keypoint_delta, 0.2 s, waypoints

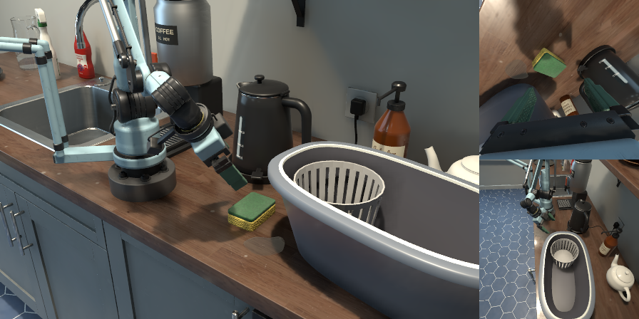R -25 427 819, 42 81 42, -34 -28 90, 94. Camera 572, -1 45 89, 100 1 0

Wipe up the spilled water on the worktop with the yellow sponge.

R537556503532474542427538474
